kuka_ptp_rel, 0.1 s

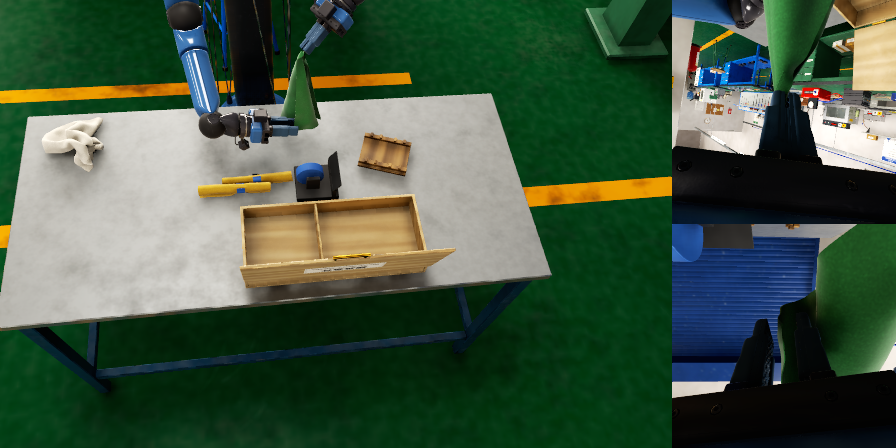R joints -8 18 58 83 -79 -114, 531 67 1019, 3 99 -16, -98 -1 -20, 24. L joints 9 8 138 52 -104 -32, 479 107 1266, 47 -70 -53, 83 56 0, 2. Torso joints 835. Base. Camera 1534 -88 2312, -46 15 -88, 18 98 8

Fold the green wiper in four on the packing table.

R: GRIP(0.0)
L: GRIP(0.0)
